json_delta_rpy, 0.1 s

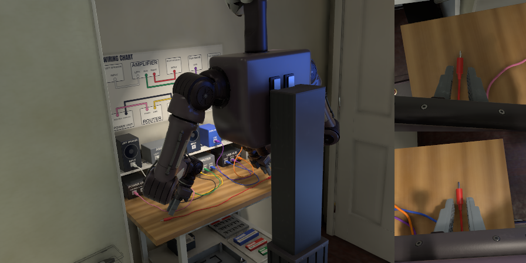R 381 -373 892, -1 -52 -85, -100 0 1, 18. L 377 186 892, 15 50 -85, 96 -29 0, 21. Base. Camera -714 736 1565, 81 -52 -27, -56 -82 -7

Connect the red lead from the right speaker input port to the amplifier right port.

{"right": {"position": {"x": 0.5, "y": -3.6, "z": -5.5}, "rotation": {"roll": -0.9, "pitch": 0.1, "yaw": -0.2}}, "left": {"position": {"x": 1.2, "y": 2.9, "z": -6.0}, "rotation": {"roll": 0.4, "pitch": 0.2, "yaw": -0.1}}}
